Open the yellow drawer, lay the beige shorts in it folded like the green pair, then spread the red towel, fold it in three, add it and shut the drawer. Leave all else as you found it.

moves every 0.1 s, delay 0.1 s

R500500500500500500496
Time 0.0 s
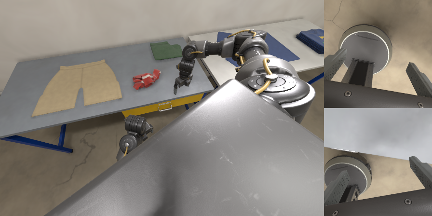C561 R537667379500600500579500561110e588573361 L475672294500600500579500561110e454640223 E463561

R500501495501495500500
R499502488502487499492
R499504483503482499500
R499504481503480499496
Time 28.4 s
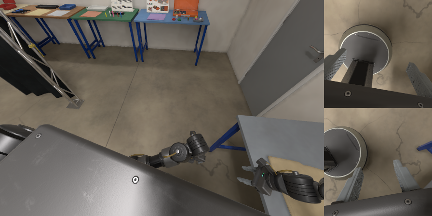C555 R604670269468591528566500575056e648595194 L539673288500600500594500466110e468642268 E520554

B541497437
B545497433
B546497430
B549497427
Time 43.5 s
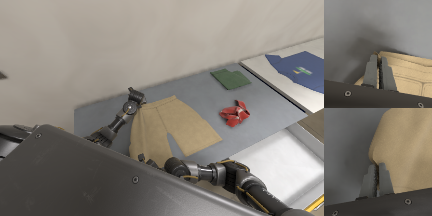C555 R472666275449579534566510575006e574632262 L457675382485590542594500535006e427638293 E520554

R525475511499500504500e497509482 L513484506501502500500
R527477513499500504500e505492514 L514485506501502500500
R530478514498501503500e521477538 L516486508501503501500
R533480515497501503500e537467545 L517487508501503501500
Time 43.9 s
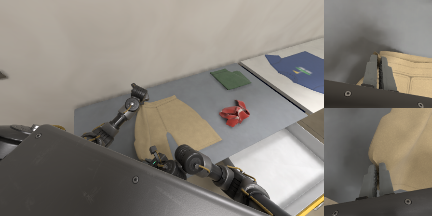C555 R483656280444576533565515575006e576636256 L463668384485589544595500532006e428636298 E520554

R536481515497500504500e550461541 L519487508501502500500
R537482515498499504500e555463527 L520488508502502500500
R537484515498499504500e553473508 L521489508502502500500
R537486516498500504500 L520491508501503500500
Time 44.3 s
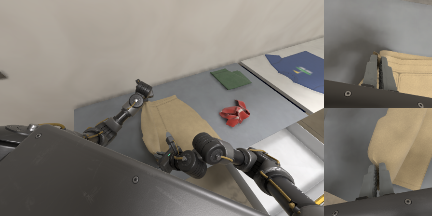C555 R497648286440574531564521574006e594622271 L470663388486588546596500529006e431633303 E520554

R536490515498500504495 L519493508
R535492515499500504500 L518494507501502500500
R534494514499500504500 L518495507502502500500
R534495514498500503500 L518496507501502500500
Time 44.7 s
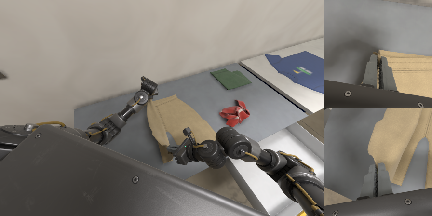C555 R512644293436571529563526573004e612616265 L478660391487587547597500526006e436631308 E520554

R533496514498500503500 L518497508501502500500
R533497514498500504500 L518498508501502500500
R534499513498500503500 L517500508502502500500
R534501514498500501500 L518500507502503500500
